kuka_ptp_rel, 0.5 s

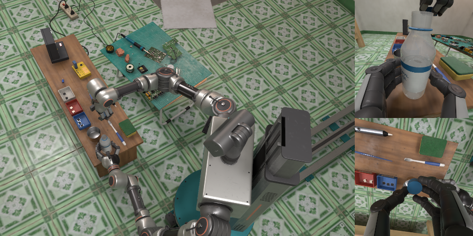R joints 70 36 -64 88 73 -103 -102, 665 -289 479, 0 -1 -100, -85 53 -1, 24, tips 0 -19 144, 23 17 146, 0 23 146, -23 3 145. L joints 32 5 -68 71 0 -2 122, 631 -177 352, 52 -83 -18, -85 -53 0, 48, tips 0 36 145, 23 -27 146, 0 -29 146, -23 -29 146. Torso joints 225. Base. Camera 247 589 1983, 2 -53 -85, -98 -16 8

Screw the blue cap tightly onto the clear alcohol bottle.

R: PTP_REL {A1 4.77, A2 -2.50, A3 -7.20, A4 7.67, A5 5.37, A6 1.93, A7 -34.94}
R: GRIP(9.1)
L: PTP_REL {A1 -0.04, A2 -0.02, A3 0.03, A4 -0.05, A5 -0.03, A6 0.06, A7 -0.04}
L: GRIP(33.2)
